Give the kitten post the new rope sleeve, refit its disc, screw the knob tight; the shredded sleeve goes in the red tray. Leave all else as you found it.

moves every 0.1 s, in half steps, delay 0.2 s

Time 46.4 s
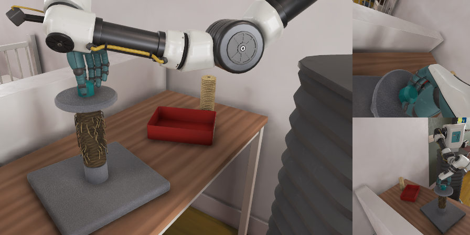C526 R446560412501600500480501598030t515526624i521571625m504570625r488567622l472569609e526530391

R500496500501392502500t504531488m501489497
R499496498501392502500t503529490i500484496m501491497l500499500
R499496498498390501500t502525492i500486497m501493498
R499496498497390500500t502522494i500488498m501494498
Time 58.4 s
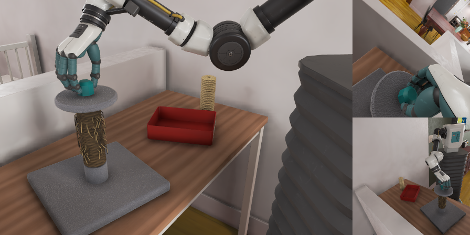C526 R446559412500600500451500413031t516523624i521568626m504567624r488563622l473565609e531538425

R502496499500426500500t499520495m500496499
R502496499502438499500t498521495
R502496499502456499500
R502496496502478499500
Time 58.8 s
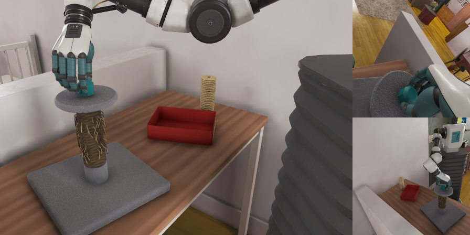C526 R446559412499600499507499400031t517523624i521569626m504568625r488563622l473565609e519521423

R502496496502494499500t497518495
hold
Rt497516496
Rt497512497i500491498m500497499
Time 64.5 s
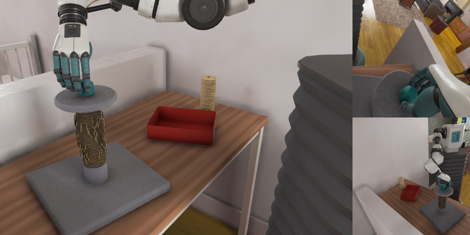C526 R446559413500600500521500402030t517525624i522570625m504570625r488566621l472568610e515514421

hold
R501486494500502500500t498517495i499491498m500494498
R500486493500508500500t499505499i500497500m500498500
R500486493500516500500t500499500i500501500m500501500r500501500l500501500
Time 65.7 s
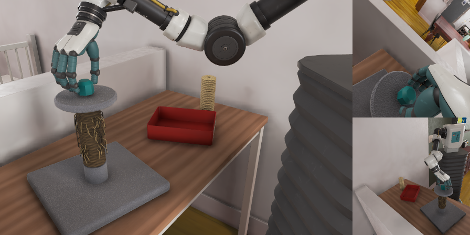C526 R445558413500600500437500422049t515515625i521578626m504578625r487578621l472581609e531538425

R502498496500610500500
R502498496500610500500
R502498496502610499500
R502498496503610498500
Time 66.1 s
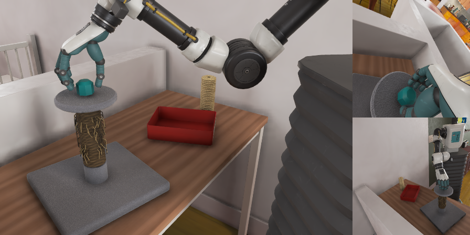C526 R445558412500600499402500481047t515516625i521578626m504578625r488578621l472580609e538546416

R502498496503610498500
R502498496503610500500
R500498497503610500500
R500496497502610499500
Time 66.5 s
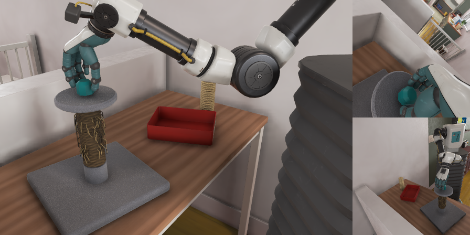C526 R446558412500600499417501556047t515516625i521578626m504578625r488578621l472580609e538545398

R502496496500610497500t500503500i500497500m500497500r500498500l500496500
R503496498502602499500t500505500i500494500m500495500r500494500l500494500
R503496498502592499500t501515498i499492499m500496499
R504494499500570500500t500505500i500494500m500495500r500495500l501493500
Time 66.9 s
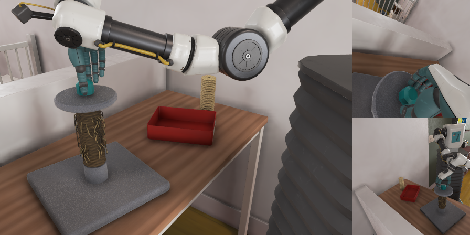C526 R445559412500600499481501598045t515517625i521577626m504576625r488577621l472578609e529534391

R504494499500546500500t500504500i500499500m500495500r500495500
R503494500500526500500t500497500r500495500
R503496498500514500500t501507498i500495499m500499499r500495500l500497500
Rt503525493i499486497m500495498
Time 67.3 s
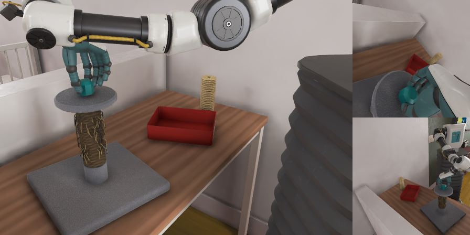C526 R445559412500600500526500597034t515522625i521572626m504571626r488570621l473571609e520520391

R503496498500494500500t505540484i499479493m500491496
R502494499500474500500t505543481i499476492m500489496
R502494499500450500500t505540482m501488496r500499500l500499500
R503492500498426501500t504537484i499477493m501489497
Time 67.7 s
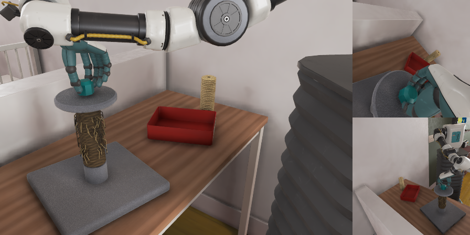C526 R445559412501600500526500597030t515526624i521571625m504570625r488566621l473568609e518517391

R503492500498408501500t504534486i499479494m501490497
R500492500501398502500t504529489i499482495m500491497
R500492500501392502500t503524492i499485496m500493498
R500492500498390501500t502520494i499487497m500494498
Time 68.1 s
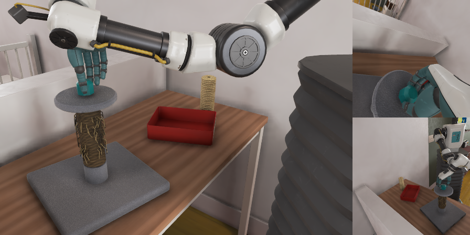C526 R446559412501600499472501596030t515526624i521571625m504570625r488565621l473568609e528532391

R500492500498390501500t502517496i500489498m501495499
R500492500500390503500t501515496i500490498m501496499
R499492498500390503500
R499492498498390501500t501518496
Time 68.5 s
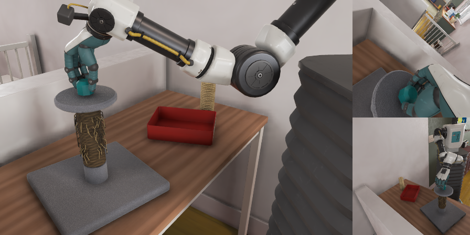C526 R446559413501600500408501539031t515524624i521571625m504570625r488565621l473568609e539546400

R499490498498390501500t501522494i499488497m500496498
R500490497498388501500t501525493i499487497m500495499
R499490496498388501500m500495498
R499490496497390500500
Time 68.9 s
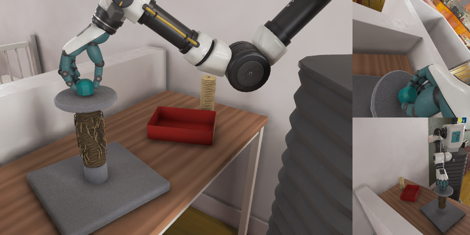C526 R446558413500600501404501472031t516524624i521570625m504569625r488565621l473568609e539547413

R499488496497390500500t501523493
R499488496497396500500
R501488494497402500500t500522494
R501488494497412500500
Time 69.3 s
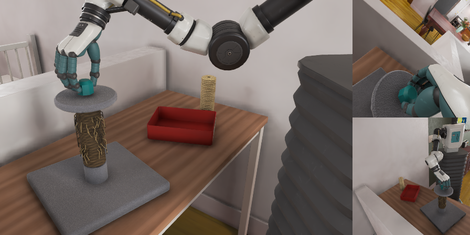C526 R446558413500600501451501413031t516525624i521571625m504569625r488565621l473568609e530537425

R501488494497424500500
R501486494498436501500
R503486493500458500500t499520494i500487497
R504486495500482500500
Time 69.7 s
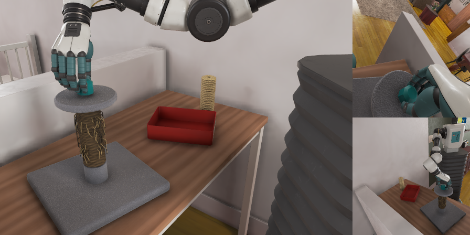C526 R445558413500600500508500400030t516525624i521571626m504570625r488565621l473568609e518520423

Rt499519494i499488497m500495499
hold
hold
R503488493500502500500t499513497i500492498m501497499
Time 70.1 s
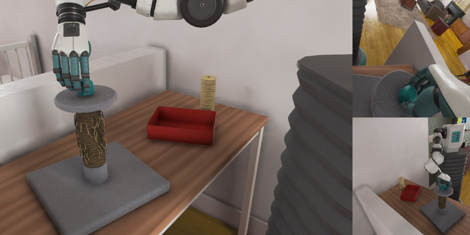C526 R445558413500600500521500402031t515525624i521571626m504570625r488565621l473568609e514512420

R503488493500506500500t500503500i500498500m500499500
R503488493500516500500t500499500i500502500m500502500r500502500l500502500
R504488495500528500500t500497500i500504500m500504500r500504500l500504500
R502490496499550498500t500494500i500506500m500507500r500509500l500510500
R503496498499570498500t500493500i500507500m500506500r500511500l500510500
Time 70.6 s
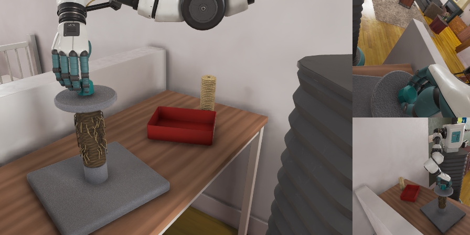C526 R445558413500600501514501401035t515522625i521573626m504571626r488566621l473568609e516517422

R504500499500588500500t500493499i500503500r500509500l500508500
R506500498500600500500t500497500
R503498498498608501500t500500499
R502496496498610501500t500502500
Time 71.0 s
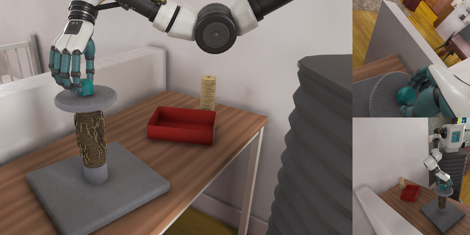C526 R445557412500600501471501404048t515515625i522579626m504577626r488577621l472579609e524530425

R502496496500610500500
R502498496502610499500
R502498496502610499500
R502498496502610499500
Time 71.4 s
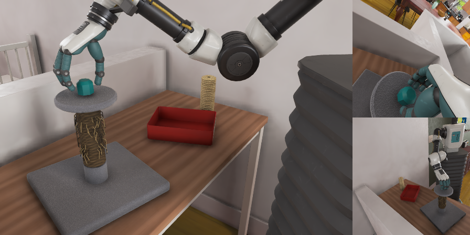C526 R446557413500600499412500452048t515516624i522578626m504578626r488578621l472580609e536544420

R502498496503610500500
R502498496503612500500
R502498496502612499500
R500496497502612499500
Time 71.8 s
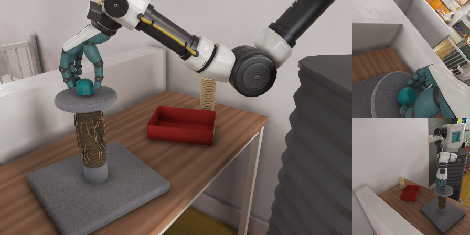C526 R446558412500600499404500529047t515516624i522578626m504578626r488578621l472580609e539546402

R500496497503610498500
R502496496503610498500t500502500i499497500m500497500r500498500l500497500
R503496498502602499500t500505500i499494500m500495500r500494500l500494500
R502496499500592500500t501515498i499492499m500496499r500494500
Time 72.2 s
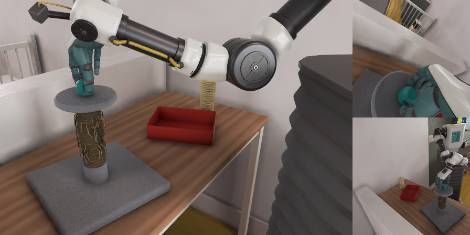C526 R445558412500600499454501589047t515516624i522578626m504578626r488578621l472580609e533538392

R503496500500570500500t500504500i500494500m500494500r500495500l500494500
R504494499500546500500t500503500i500497500m500495500r500495500l500495500
R504494499500528500500t500497500i501500500r500495500
R503496498500514500500t501510498i500494499m500498499r500495500l500496500
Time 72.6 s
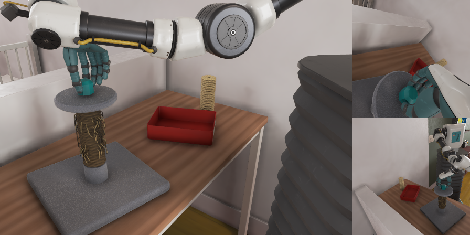C526 R445558412500600500520500598035t515522624i521572626m504572625r488572621l472573609e519519391

Rt503528492i499485496m500494498
R503496498500494500500t505539485i499479493m501491496
R503494498500474500500t503530490i499483495m501493497
R503494498500450500500t503532488i499480494m501490497r500498500l500498500
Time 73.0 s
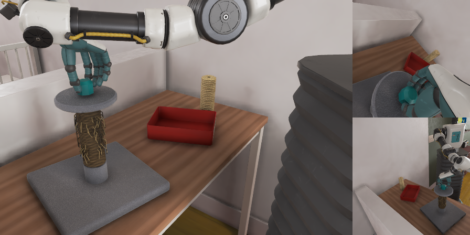C526 R445558412500600500529500596032t515524624i521571625m504570625r488567621l472568609e518517392

R504492499498428501500t503530489i499480495
R503492500498412501500t502528490i499481495m500490497
R502492499500404500500t502527491i499482495m500491497
R502492499501402502500
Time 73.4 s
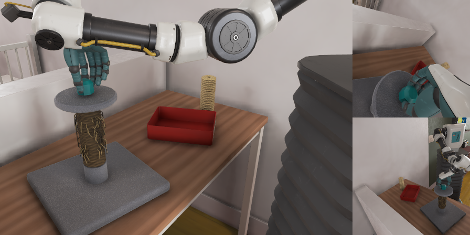C526 R445558412501600500498500600030t516525624i521571625m504570625r488565621l472567609e525528391

R502492499498402501500t501524492i499484496m501493498
R503494500500402500500t501521494i499486497
R502496499500400500500t501519495i499487497m501494498
R502496499500400500500t501518495
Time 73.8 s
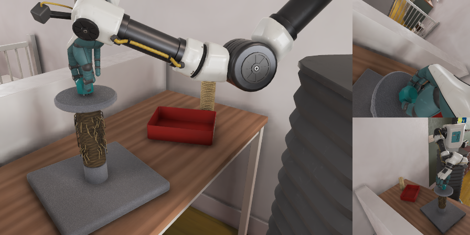C526 R446558412500600499435501576030t515525624i521571625m504570625r488564621l472566609e535541394

R502496499500402500500i500488497
R502494499500402500500
R502494499498402501500t501521494i499487497
R502494499498402501500t501523493i499485496m500493498
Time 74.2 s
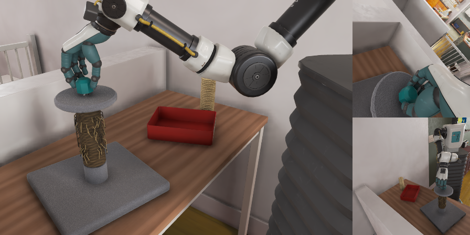C526 R446557412500600500401500515031t515524624i521571626m504570625r488564621l472566609e539547405

R502494499498410501500t501524493
R499494498499422498500
R500496497499448498500
R500496497t501523493
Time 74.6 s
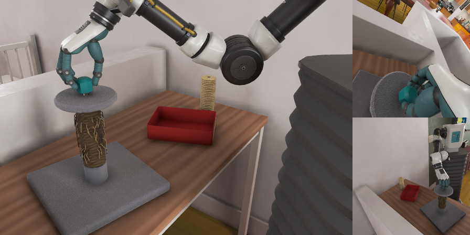C526 R446557412499600500414500449031t515525624i522570626m504570625r488564621l472566609e536544420

hold
hold
R500482497t501522494i499486497
R502468499
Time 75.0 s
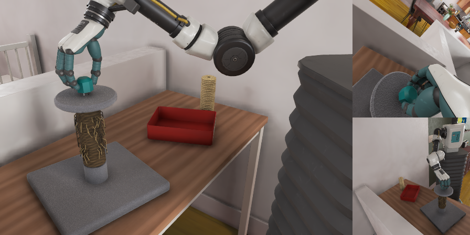C526 R446557412500600500428500430031t515525624i522570625m504570626r488564621l472566609e533541424

R509458509502508499500
R519462523503514498500t502521494i499486496
R530472538504524499500t502520495i499487497
R535484546506532501500t502519495m501494498
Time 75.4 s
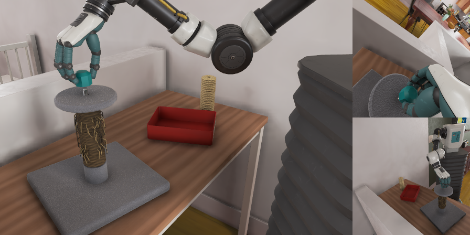C526 R446552413500600500427500432031t515525624i522571626m504570626r488564621l472566609e532539425

R541496550506536501500
R541500550506536501500
R539508548506538501500t502519495
R538514546504538502500
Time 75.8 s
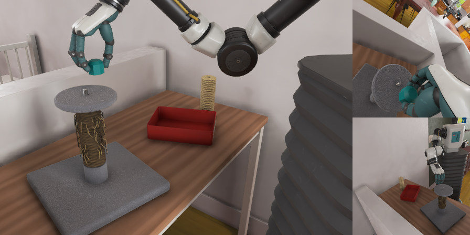C526 R452549422500600504414502448031t515525624i522571626m504570626r488564621l472566609e538543431

R537526545504538502500
R537538545502538503500
R536556543502538503500
R534568540500536503500
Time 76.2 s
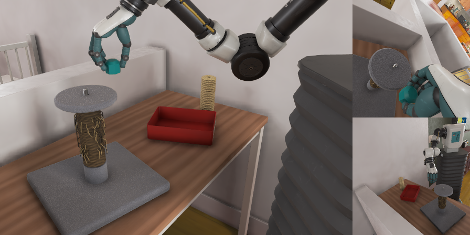C526 R460552433500600507404502473031t515525624i522571626m504570626r488564621l472566609e548548438

R531582537498536501500
R529592533498536501500
R527600527497536500500
R526602523497536500500
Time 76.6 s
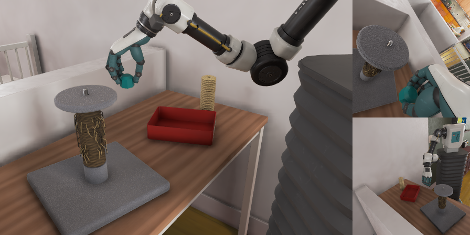C526 R467567442500600506400500500031t515525624i522571626m504570626r488564621l472566609e562553443

R524604520497536500500
R522604516496536501500
R522606516496536501500
R522602516497534502500
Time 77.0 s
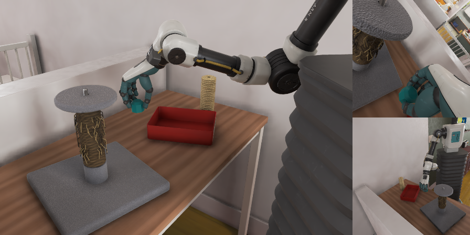C526 R472588447501600503403501526031t515525624i522571626m504570626r488564621l472566609e573558439

R522594514498530501500
R521584509498526501500
R517568507500520503500
R511554505501512502500
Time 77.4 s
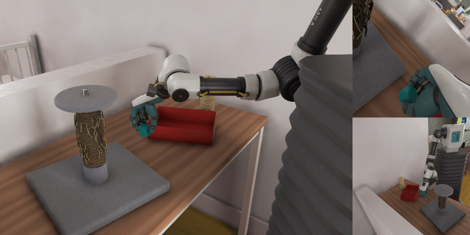C526 R476610451501600500413501549031t515525624i522571626m504570626r488564621l472566609e577561434

R506542501500506500500
R502536499
R502532499
R502526499t502515497i499490498m500495499
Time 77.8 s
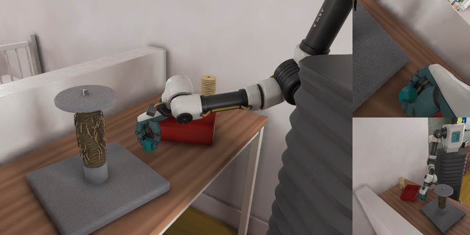C526 R478623452501600499418501557031t515525624i522571626m504570626r488564621l472566609e578562430

Rt501505499i500497499m500498499
R499500498t500499500i500501500m500501500r500501500l500501500
Rt500497500i500503500m500504500r500504500l500504500
Rt500496500i500505500m500505500r500506500l500506500
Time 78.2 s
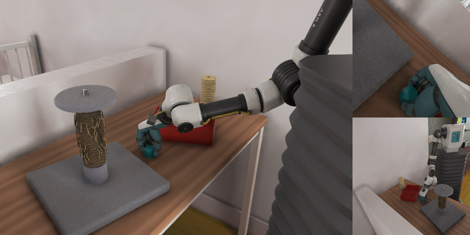C526 R479628452501600499418501557032t515524624i522571626m504570626r488564621l472566609e577562429

Rt500489500i500511500m500511500r500512500l501513500
Rt500491500i499508500m500508500r500513500
Rm500505500r500510500l501508500
Ri499500500l500505500
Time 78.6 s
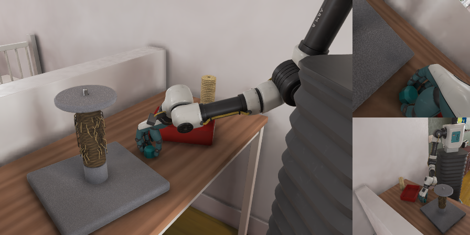C526 R479629452501600499418501558048t515516624i522579626m504579626r488574622l472576609e576562429

Rr500502500
R502498499
hold
hold
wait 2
